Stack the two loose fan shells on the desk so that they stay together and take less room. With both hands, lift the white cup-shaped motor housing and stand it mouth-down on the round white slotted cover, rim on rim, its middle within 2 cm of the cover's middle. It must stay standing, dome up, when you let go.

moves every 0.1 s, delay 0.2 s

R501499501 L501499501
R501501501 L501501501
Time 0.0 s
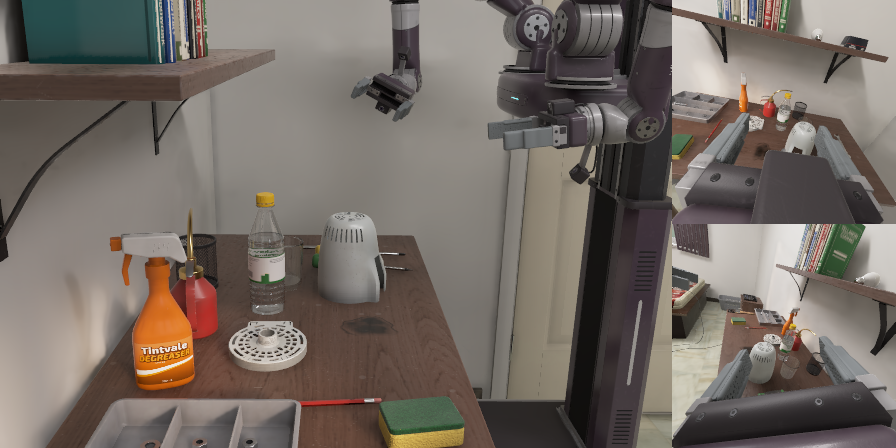C516 R521538608462515409414457529094e548461662 L565543520401512500500499600094e625467509

R501507501e500508500 L501506501e500507500
R500514501e500515500 L501513501e500514500
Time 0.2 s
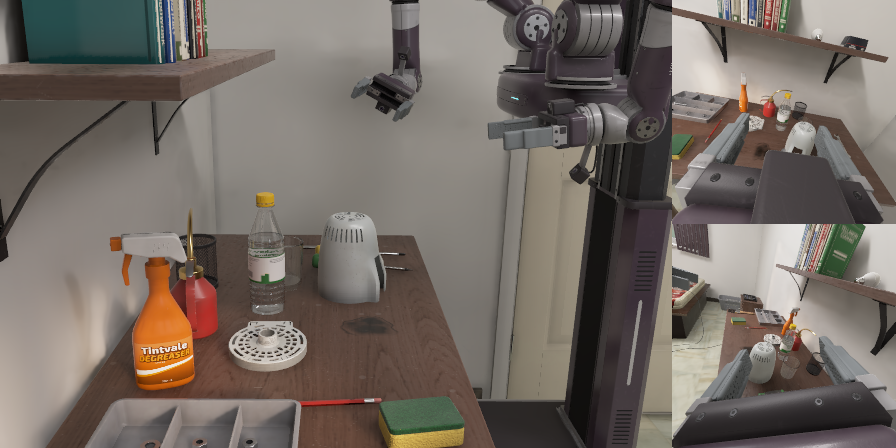C516 R522539608462515409414457529094e548462662 L565543520401512500500499600094e625467509

R500520501e499521500 L500520501e500521500
R501524501e498525500 L500525501e500526498
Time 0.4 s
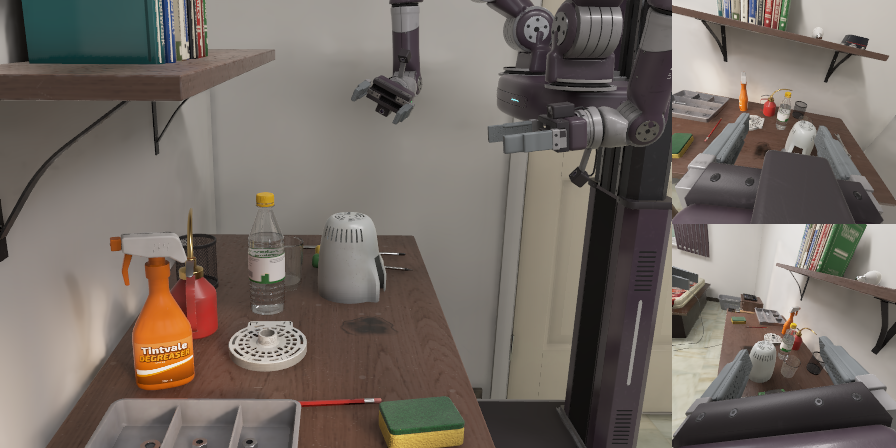C516 R521543608462515409414457529094e548465662 L565547520401512500500499600094e625470509

R501525501e499525500 L501525501e500526498
R501523501e500524500 L501522501e500523500
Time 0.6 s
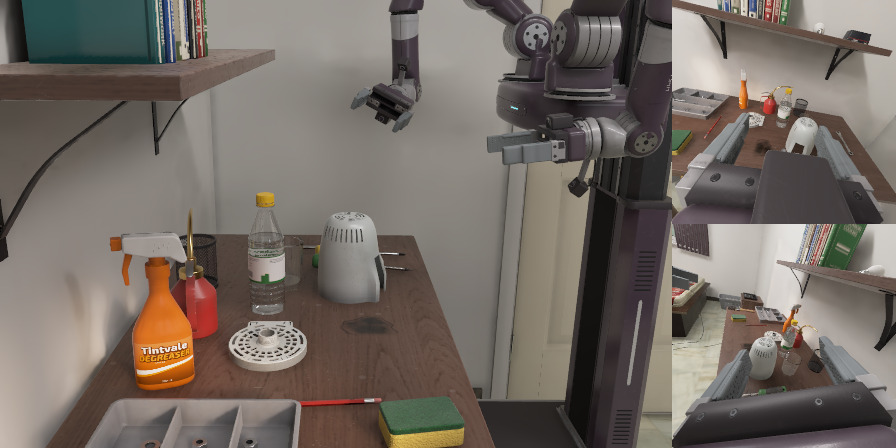C516 R521547608462515409414457529094e548470662 L565552520401512500500499600094e625476509

R501522501e500523500 L501521501e500522500
R501521502e500521500 L501520501e500521500
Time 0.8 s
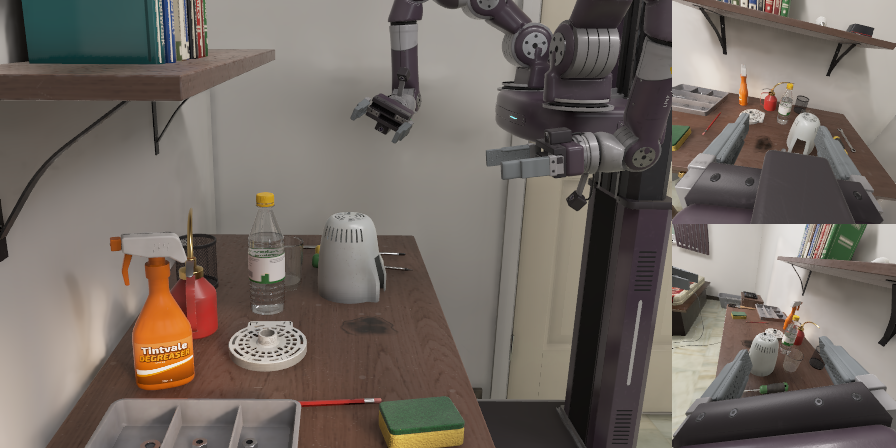C516 R521553608462515409414457529094e548475662 L565557519401512500500499600094e625481509

R501519501e500520500 L501519501e500520501
R501519501e500520500 L500520501e500521500
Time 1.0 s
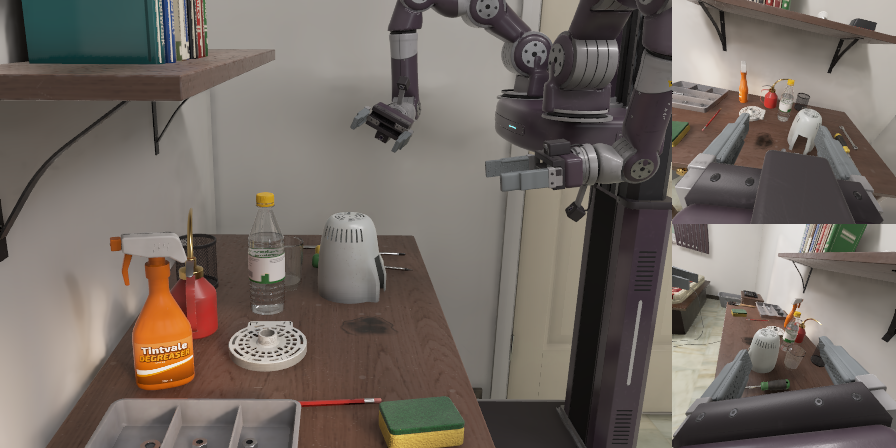C516 R521559608462515409414457529094e548480662 L565563519401512500500499600094e625486509

R501520501e500521500 L500520501e500521500
R500519501e500520500 L501519501e500520501
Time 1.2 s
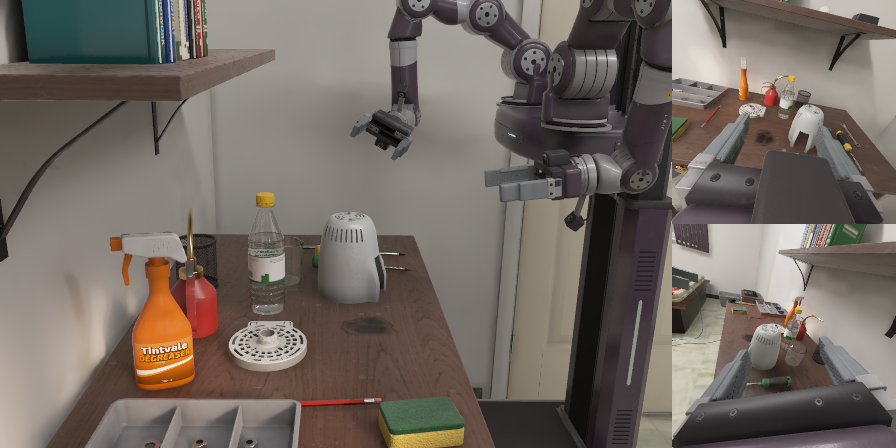C516 R522563608462515409414457529094e548485662 L565567520401512500500499600094e625490509

R500518501e500519500 L501518502e500519501
R501515501e502516500 L501515502e500516501
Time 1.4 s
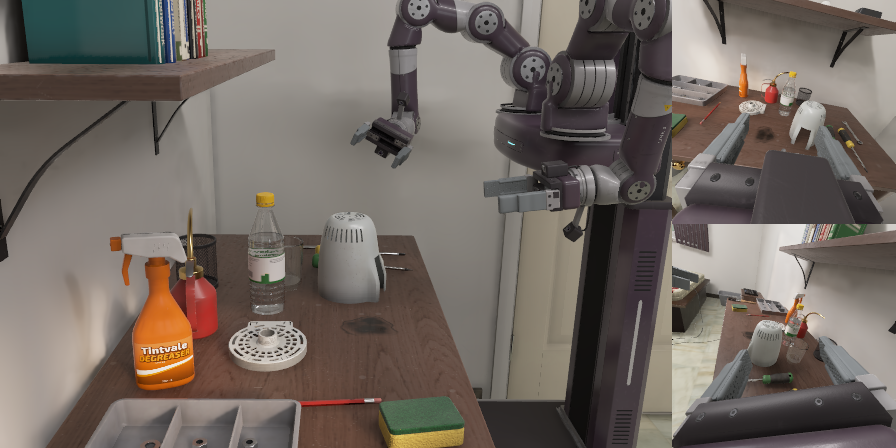C516 R521567608462515409414457529094e547489662 L565572519401512500500499600094e625495509

R501510501e503511500 L501509501e499510502
hold
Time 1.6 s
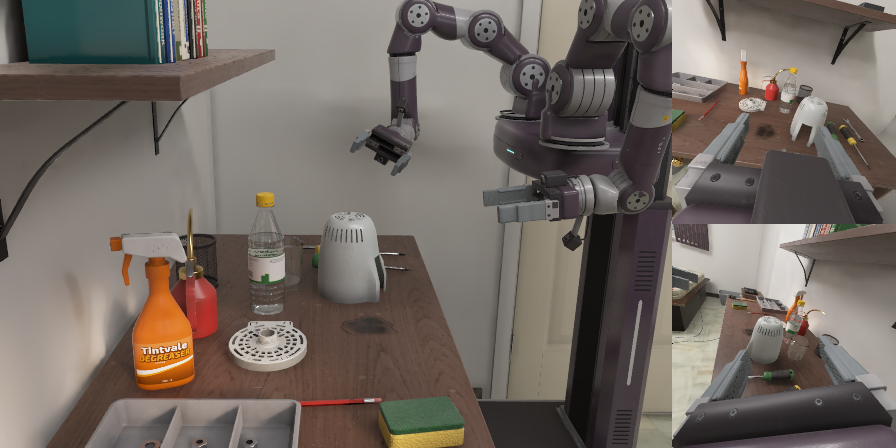C516 R521570608462515409414457529094e548493662 L565574520401512500500499600094e625498509

hold
hold
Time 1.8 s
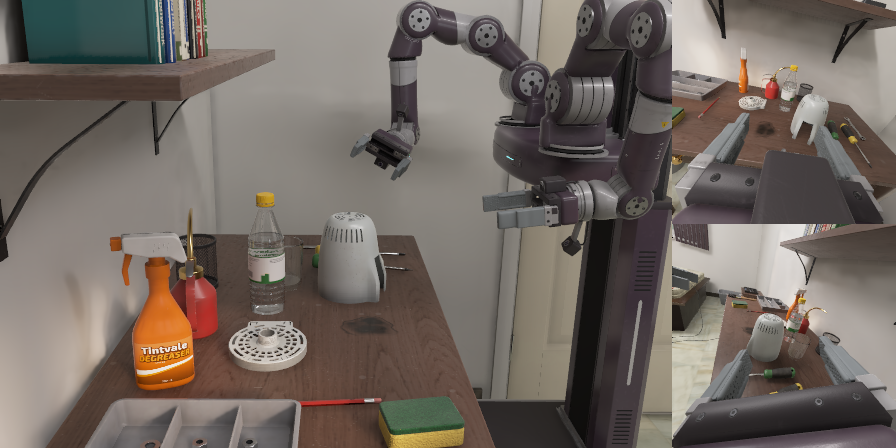C516 R521571608462515409414457529094e548494662 L565575520401512500500499600094e625499510

hold
hold
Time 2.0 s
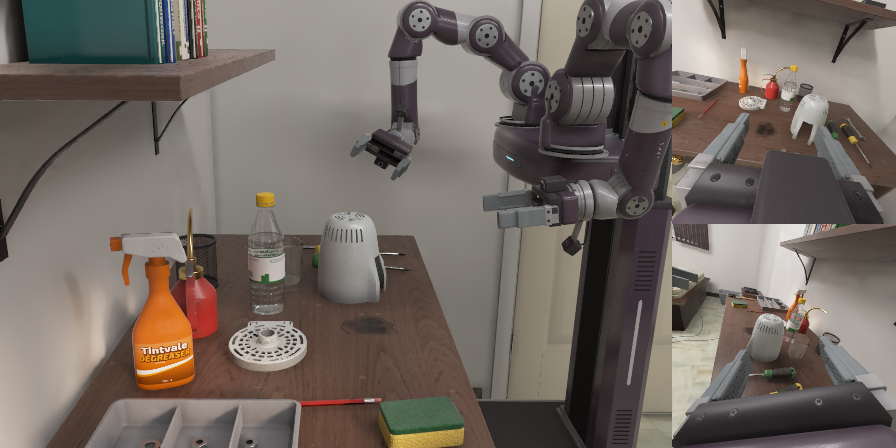C516 R521571608462515409414457529094e548494662 L565575520401512500500499600094e625499509

R500501497500503498460 L490502497500499498462
R500502492501506495460 L477505492500499495500
R499504487502510493460 L465508486500498492500
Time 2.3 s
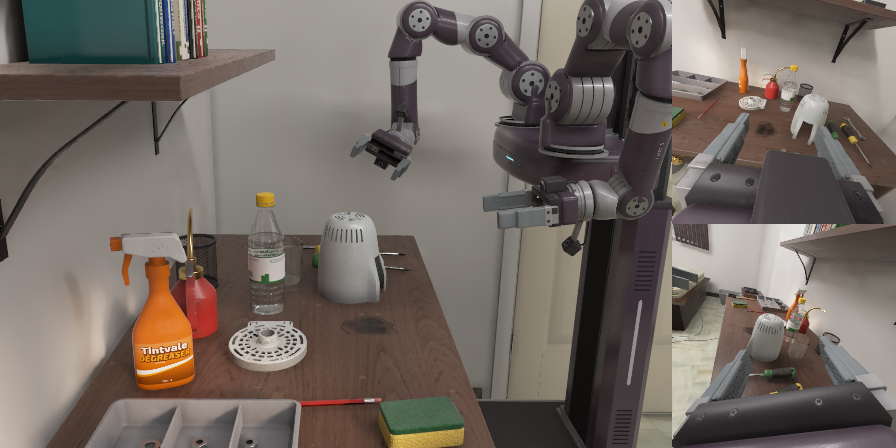C516 R521571608461515409414457529092e548494661 L565575519401513500499499600094e623499509

R499506483502512491460 L458509483501497490500
R499507482503513491460 L455510482501497489500
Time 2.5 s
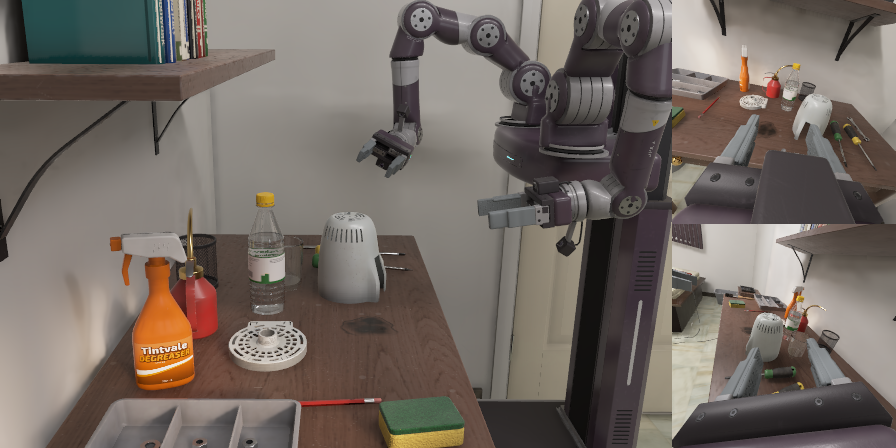C516 R521572605457518412414461533054e550492656 L558577517401517499499498600056e613497509

R500507483503513491481 L455510482500497489500
R501506484503513491500 L456509482500497489500
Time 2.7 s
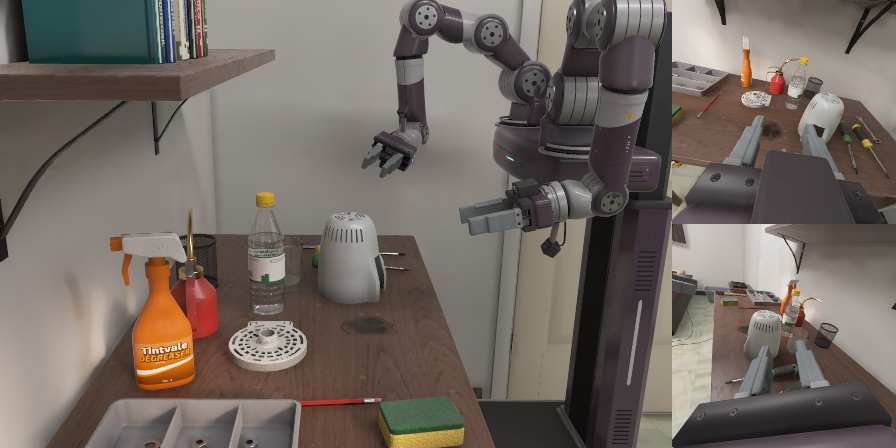C516 R521573601450523416415466541010e552491649 L549579513403525497497498600056e602495511

R501506484502514490500 L456509482501497489500
R501507483502514490500 L456510482501497489500
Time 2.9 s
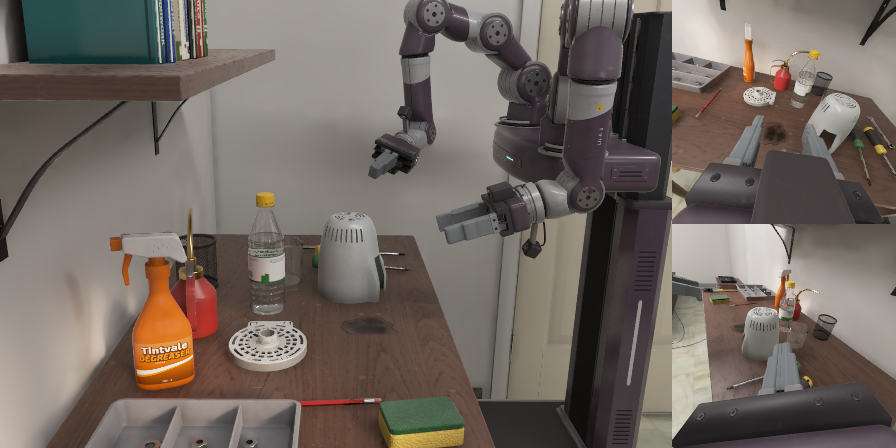C516 R520575598444529422417471548000e555490642 L538582509406533496495498600056e593493514

R501508483503514490500 L455511482501497488500
R501507483503513490500 L455511482501497488500
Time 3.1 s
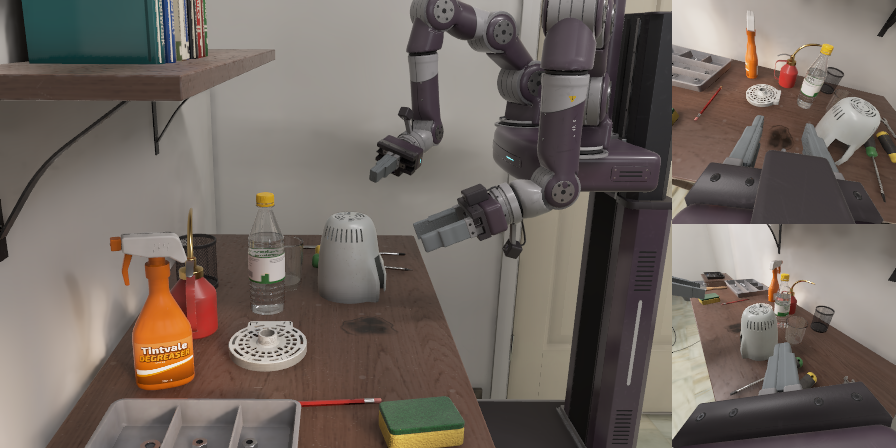C516 R520577594439534428421476556000e558488635 L529584505409540495493498600056e585492517

R501507484503513491500 L456511483500497489500
R501508484503514491500 L456511483500497489500
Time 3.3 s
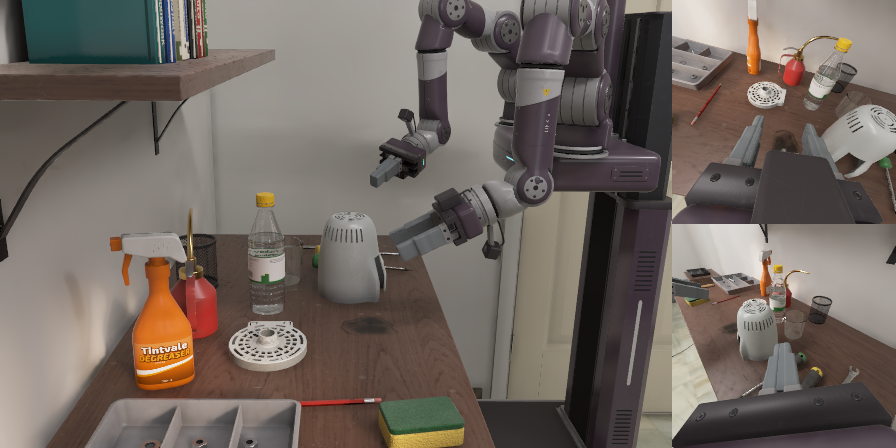C516 R520579590435540436425480563000e563486629 L519588501413548494491497600056e579492519

R501509484503514490500 L456512482501497489500
R501510485503513490500 L456513482501497488500
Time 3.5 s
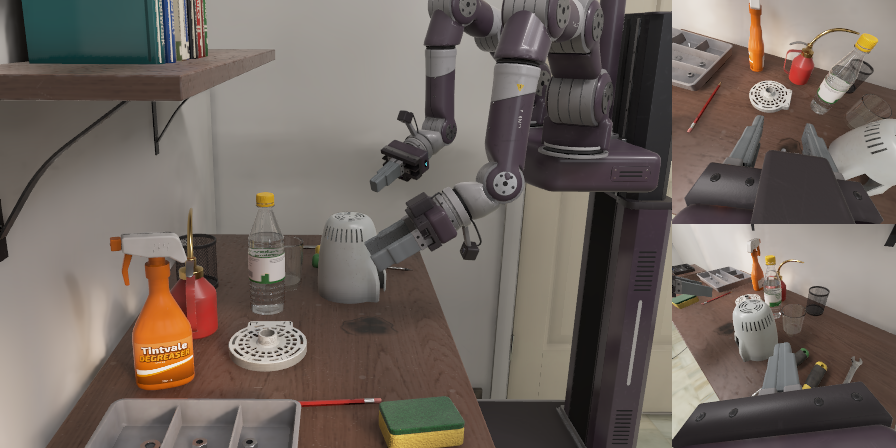C516 R520581587432546443430484570000e567485623 L509591497417555492490498599056e573494521

R500510486503513491500 L458515483500497489500
R500510488502511492500 L463515486500497490500
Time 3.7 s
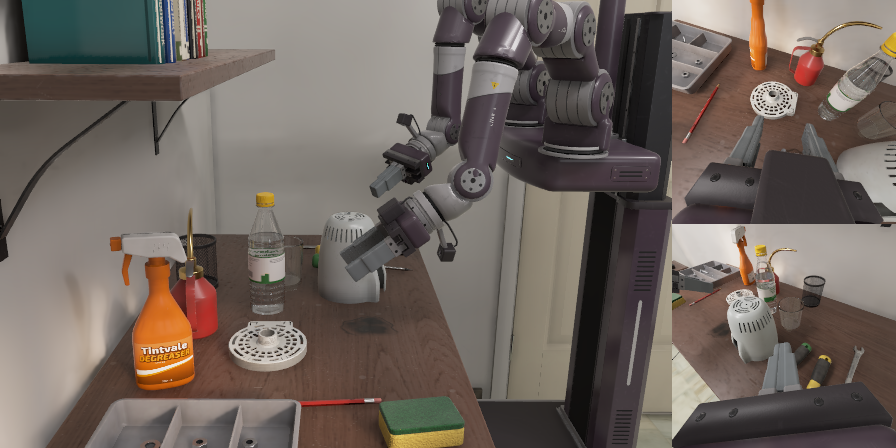C516 R520584582430554453438488578000e571485619 L497595492424564492487498599056e567497522

R501510491502510492500 L470514489500497492500
R500508495502508494500 L479512492499498494500
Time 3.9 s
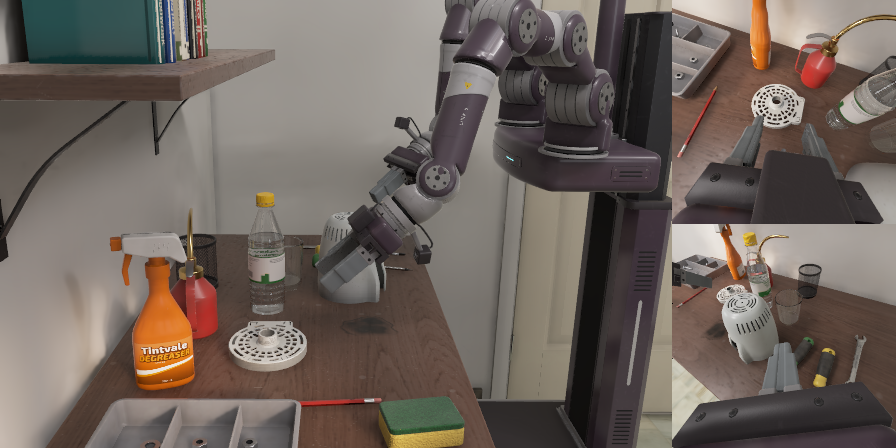C516 R519586579430559460445490583000e573485616 L489599488429569491486499599056e562502522

R500506498501505496500 L487510495499498496500
R500503500 L494506498
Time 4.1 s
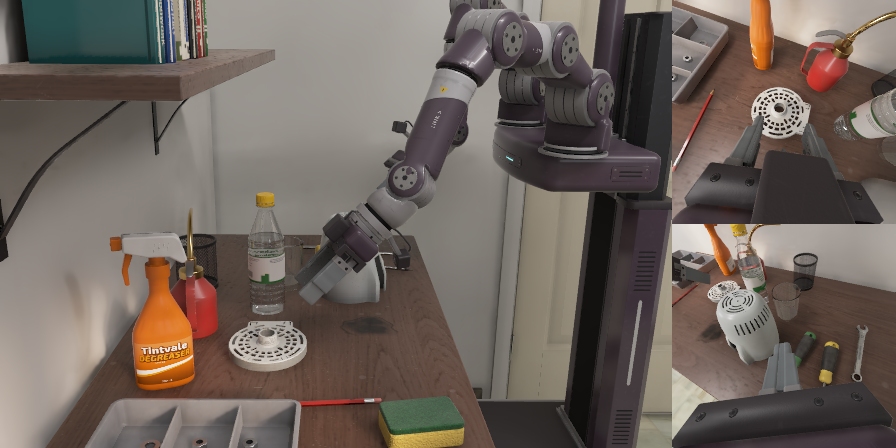C516 R519588578430563466450492586000e574486614 L484602486432573490484499599056e558506522

hold
hold
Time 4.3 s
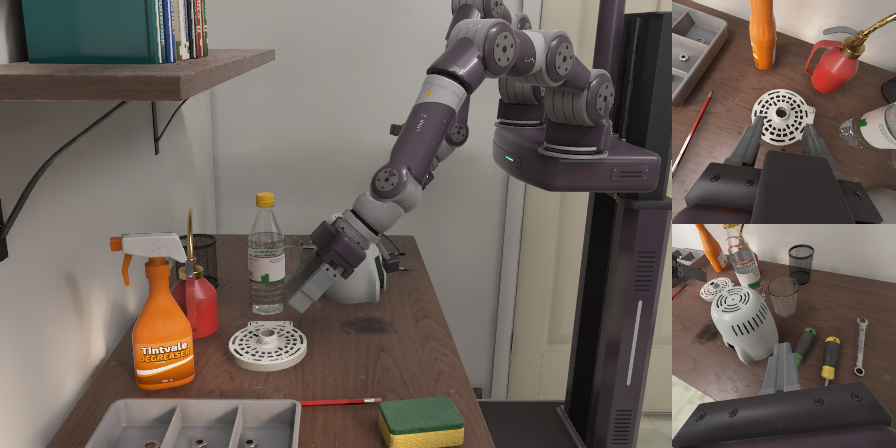C516 R519589577431564467451493587000e574487613 L482604486434574489483500599056e557508522

L501498501500500500500
hold
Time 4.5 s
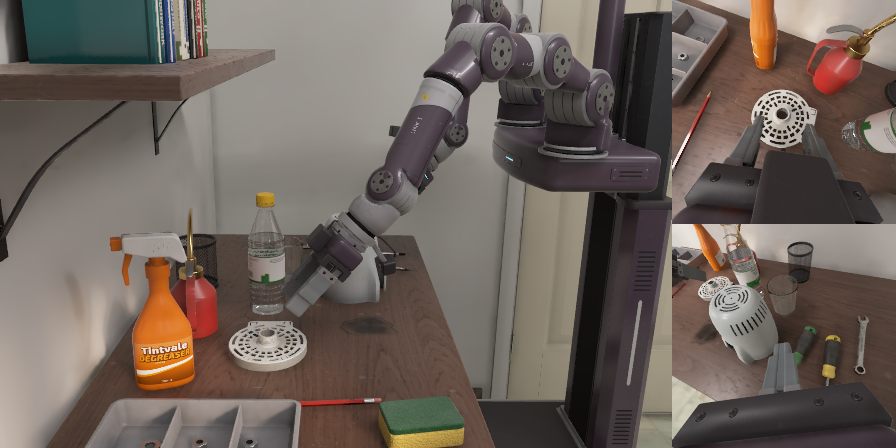C516 R519589578431564467451492587000e574487613 L482604486434574488483500599056e557508522

R501499501
hold
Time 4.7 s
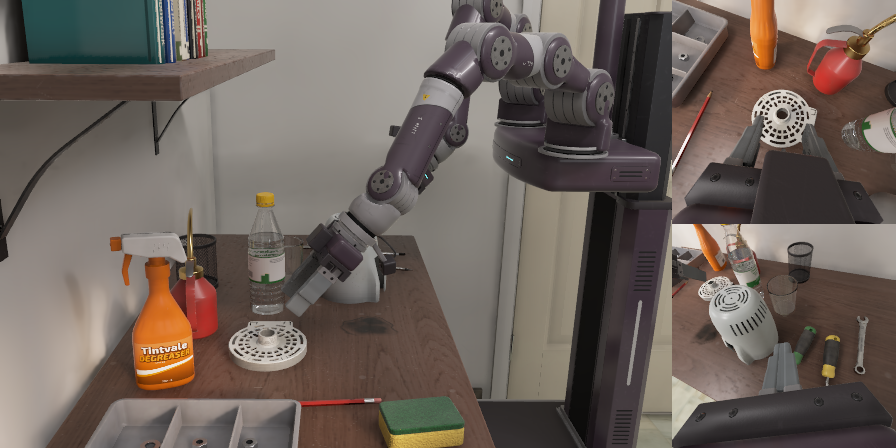C516 R519589578431564467451492587000e574487613 L482604486434574489483500599056e557508522

hold
R502498501 L502498502
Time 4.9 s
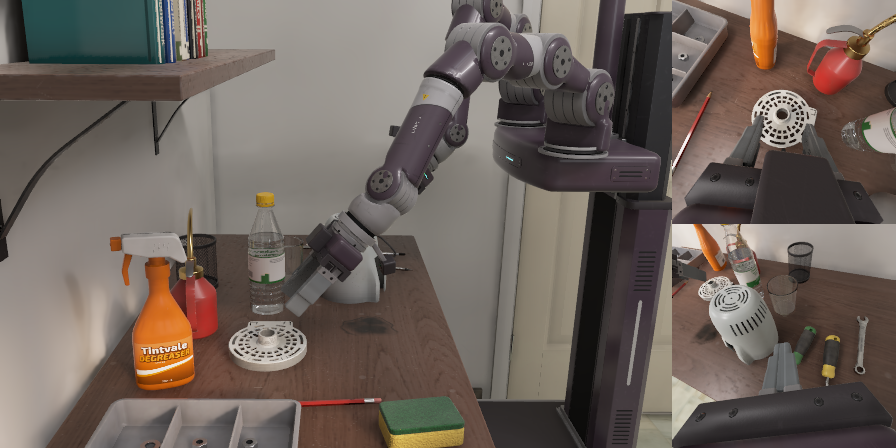C516 R519589578431564467451492587000e574487613 L482604486434574489483500599056e557508522

R502498502
L502498502
hold
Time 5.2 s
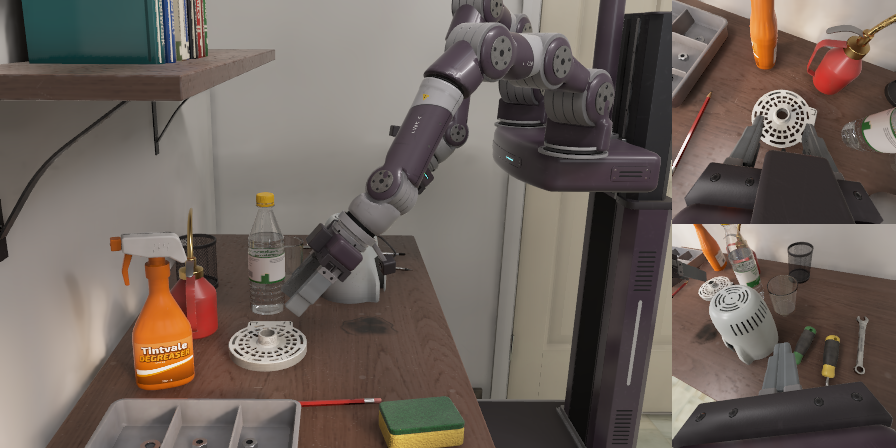C516 R519589578431564467451492587000e574486613 L482604486434574489483500599056e557508522

hold
L492510498
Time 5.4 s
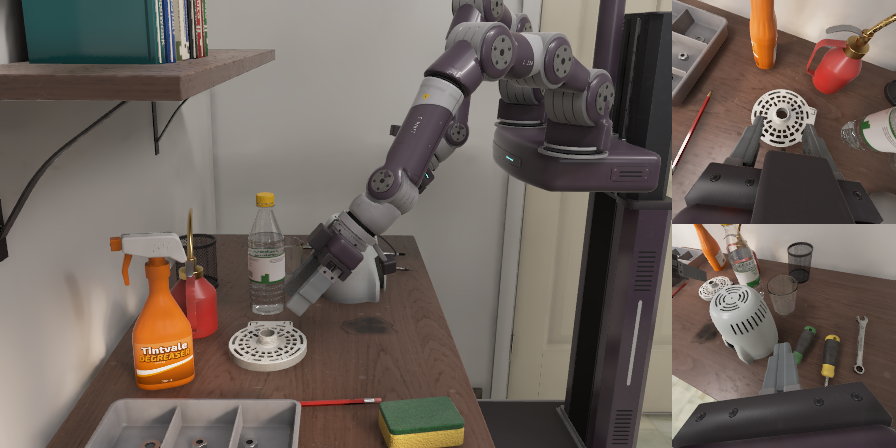C516 R519589578431564467451492587000e574486614 L482604486434574489483500599056e557508522

L484522495
L481527495
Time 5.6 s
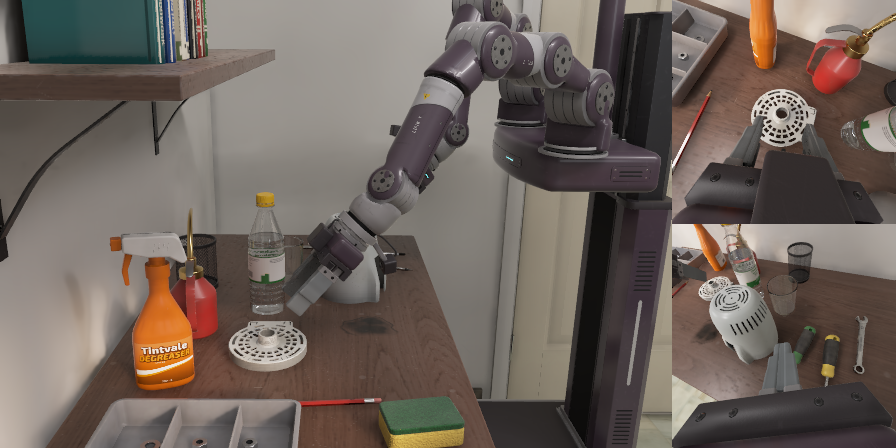C516 R519589578431564467451492587000e574486614 L482604486434574489483500599056e556510522

L482522496500500500500
L486515497
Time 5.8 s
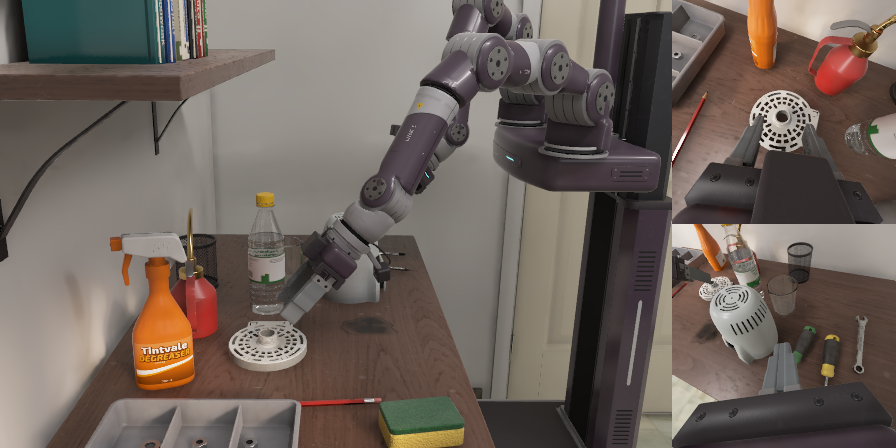C516 R519589578431564467451492587000e574486614 L478610485434574489483500599056e554518521

L491509498
L496504500
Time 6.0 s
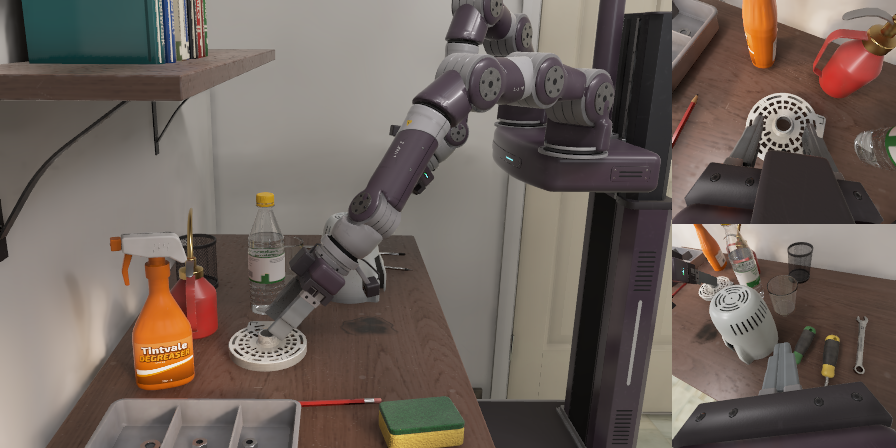C516 R519589578431564467451492587000e574486614 L474615484434575489483500599056e553524521

hold
hold
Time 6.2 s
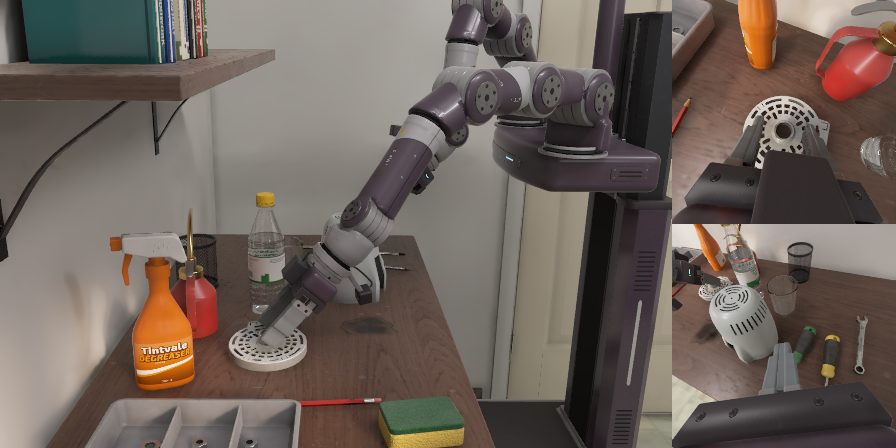C516 R519589578431564467451492587000e574486614 L472617483434575489483500599056e552527521

hold
L501499501500500500463
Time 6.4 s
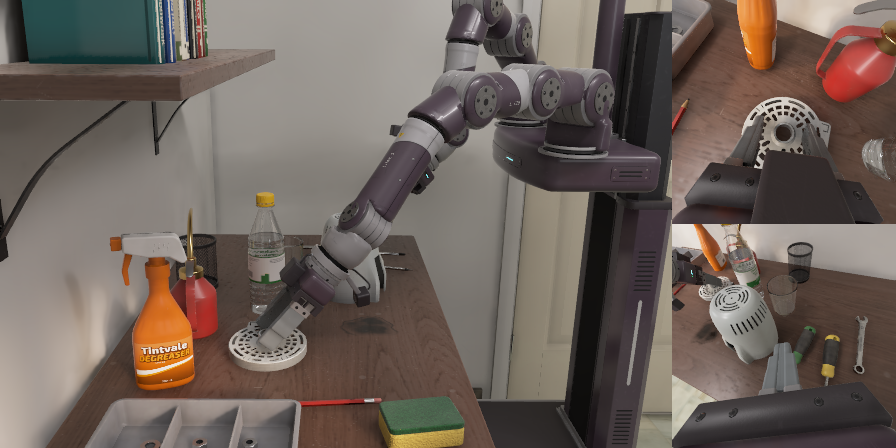C516 R519589578431564467451492587000e574486614 L472617483434574489483500599056e552527521

hold
hold
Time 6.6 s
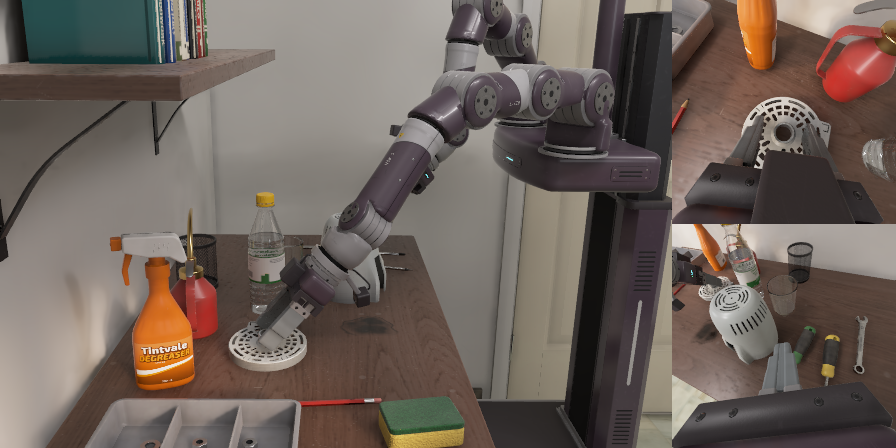C516 R519589578431564467451492587000e574486614 L472617483434574489483500599056e552527521

hold
hold
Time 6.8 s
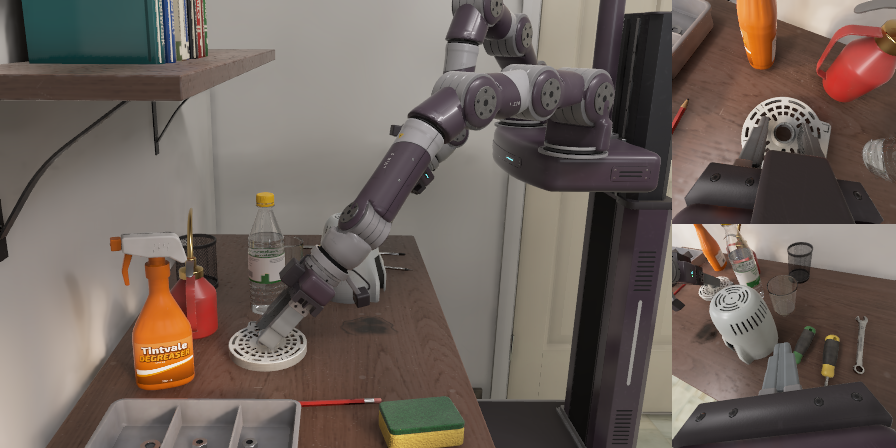C516 R519589578431564467451492587000e574486614 L472617483434575489483500599028e552527521

hold
L502498501
L504496502499500500500
L508493503
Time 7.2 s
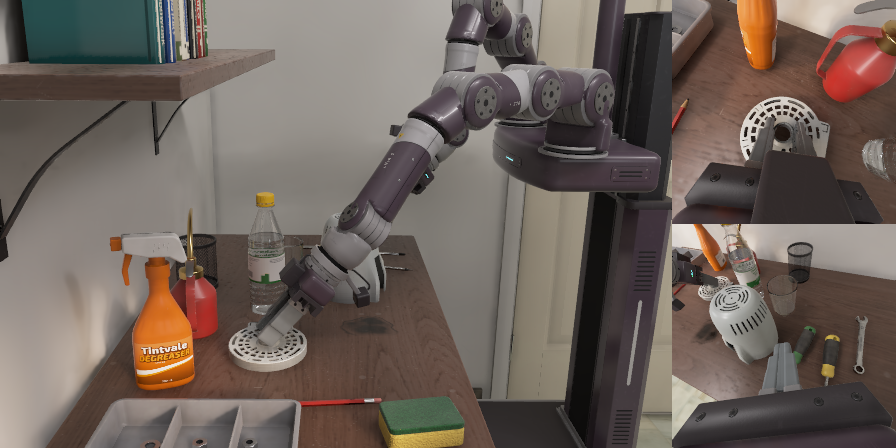C516 R519589578431564467451492587000e574486614 L472617483434574489483500599028e552527521

L516490507
L525489510
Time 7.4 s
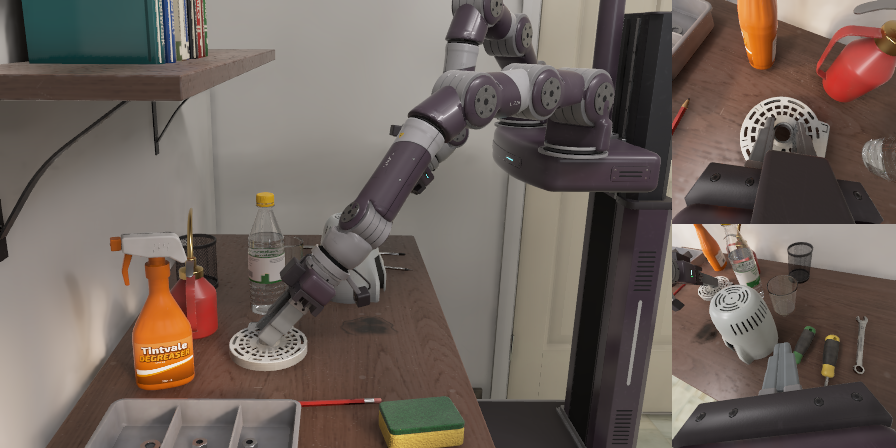C516 R519589578431564467451492587000e574486614 L473617484434574489483500599027e552525521

L536489514
L544492517
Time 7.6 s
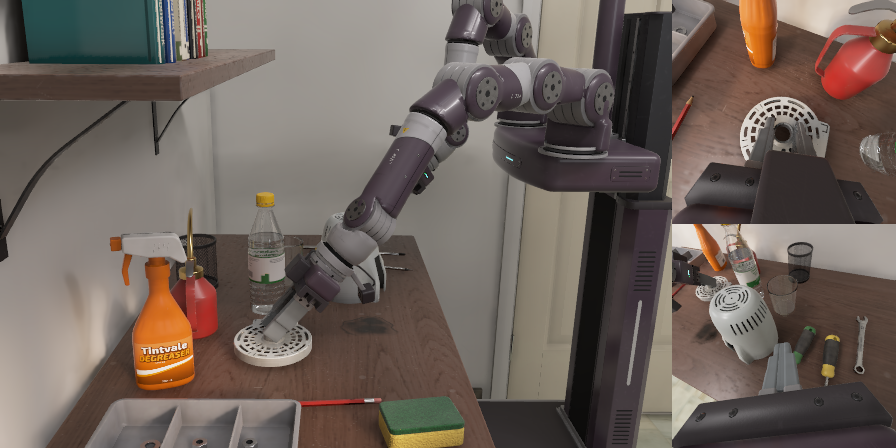C516 R519589578431564467451492587000e574486614 L478614485434574488483501599027e554519521

L547496518
L547499518
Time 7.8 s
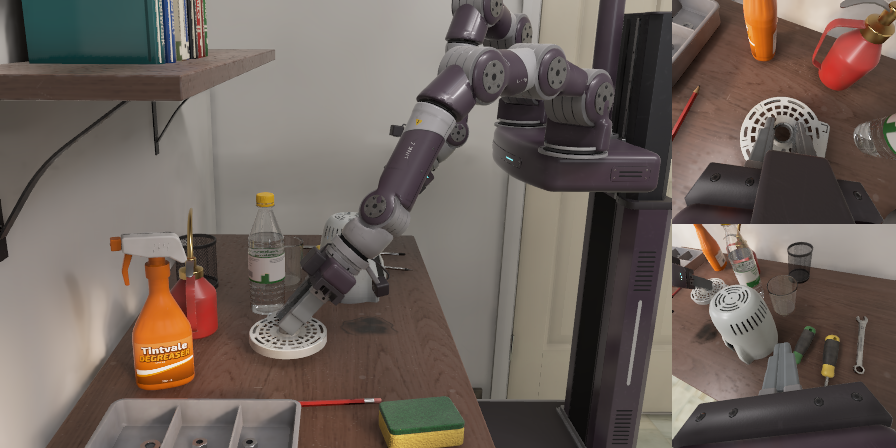C516 R519589578431564467451492587000e574486614 L484612487434574488483501599027e558512522

L546502518
L544505517
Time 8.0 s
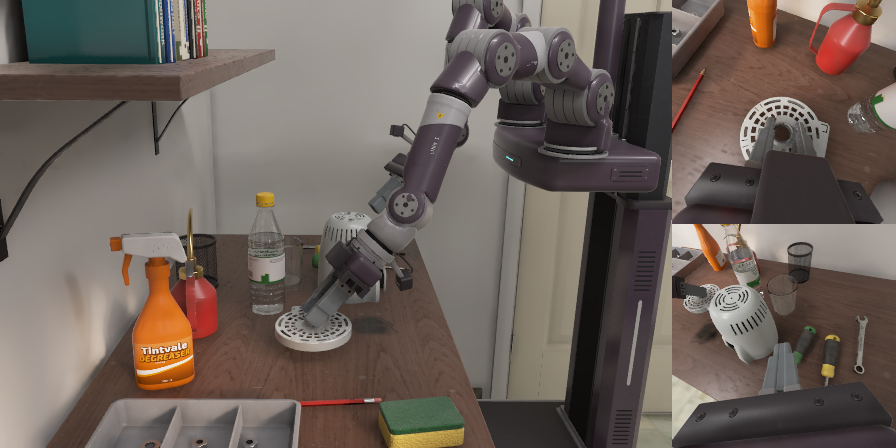C516 R519589578431564467451492587000e574486614 L494612491434574488483501599027e562507522

L536508515
L527509511
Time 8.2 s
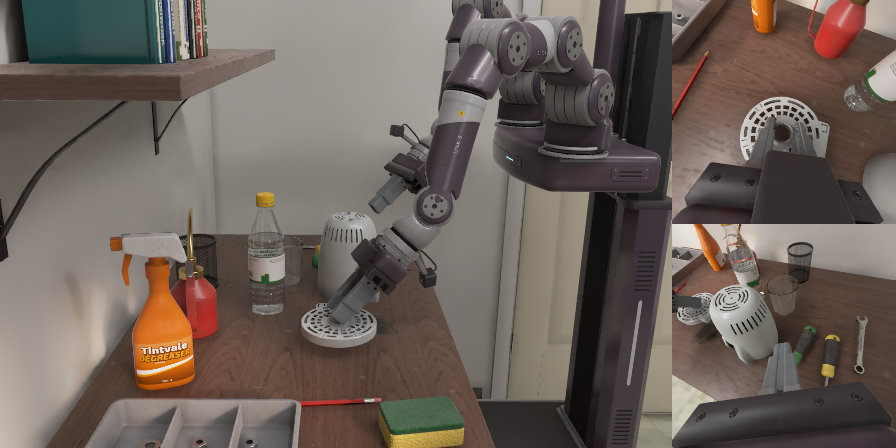C516 R519589578431564467451492587000e574486614 L504612495434574488483500599027e565505522

L517508507
L510506504
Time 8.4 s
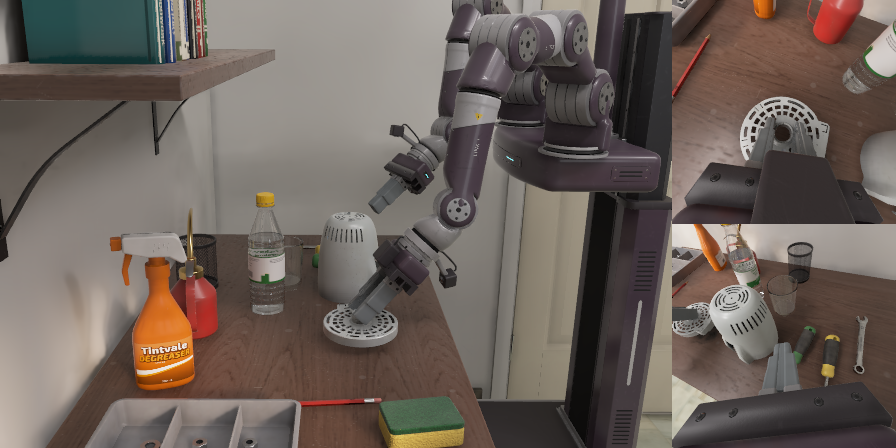C516 R519589578431564467451492587000e574486614 L511614497434574489483500599027e567505521

L505503503
L503502502
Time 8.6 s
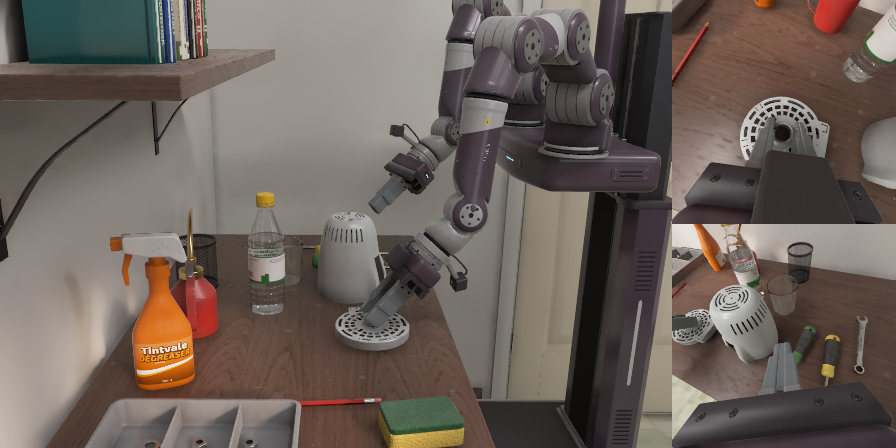C516 R519589578431564467451492587000e574486614 L514616498434574489483500599027e568506520

hold
hold
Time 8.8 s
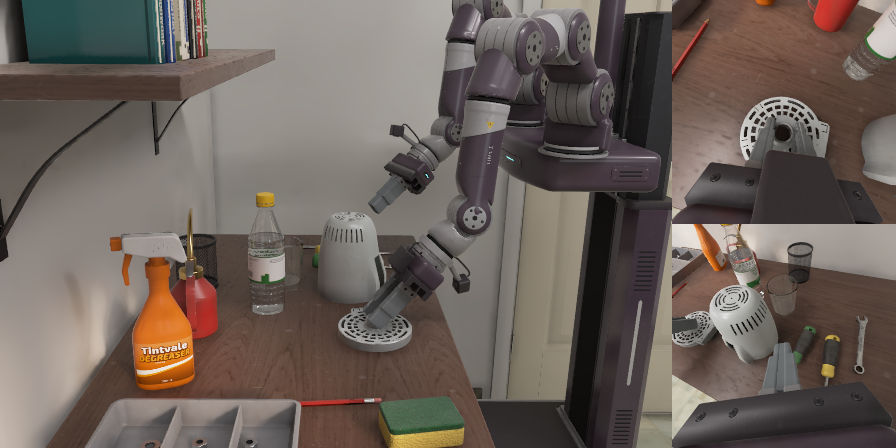C516 R519589578431564467451492587000e574486614 L515616498433574489483499599027e568506520

L501499501500500500500
hold
